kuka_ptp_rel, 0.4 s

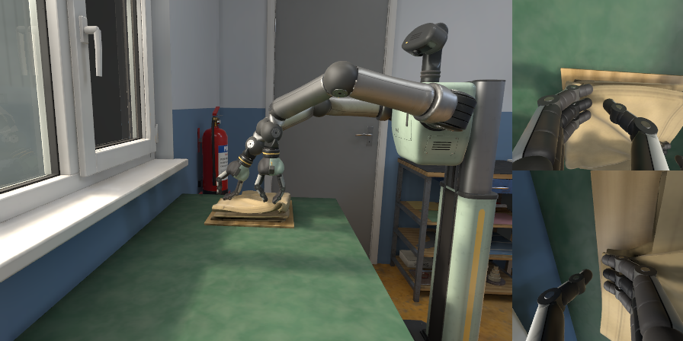R joints 95 -2 -126 48 -47 -1 -31, 802 -43 872, 54 -1 -84, -84 0 -54, 15, tips 0 -17 145, 23 15 146, 0 16 146, -23 15 147. L joints 107 15 -121 79 -67 21 -26, 608 113 901, 0 0 -100, 100 0 0, 16, tips 0 17 145, 23 -16 146, 0 -16 146, -23 -16 147. Torso joints 701. Base. Camera 562 1362 1227, 8 -98 -18, -100 -8 1

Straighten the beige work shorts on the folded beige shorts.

R: PTP_REL {A1 -0.19, A2 -0.64, A3 0.09, A4 -0.50, A5 -0.22, A6 -0.01, A7 0.17}
R: GRIP(15.7)
L: GRIP(16.2)
